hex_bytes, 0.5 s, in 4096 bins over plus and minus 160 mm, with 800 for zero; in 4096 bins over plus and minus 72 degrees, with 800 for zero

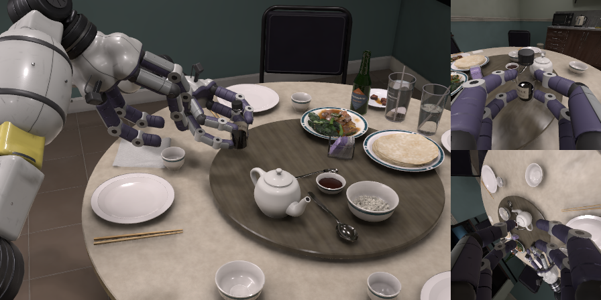R -121 567 999, 61 78 14, -79 60 16, 50, tips 29 -37 235, 29 38 234, -29 38 234, -29 -38 234. L 33 778 1317, 72 27 -64, -66 1 -75, 38, tips 30 31 233, 29 -33 234, -29 -33 234, -29 32 234. Camera 1683, 0 54 84, 100 0 0

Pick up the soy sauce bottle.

64E79C8B67478D39F1C1880080080080080080080080080080080080086CDCB8A57D67F4807E26800800800800800800800800800800800800
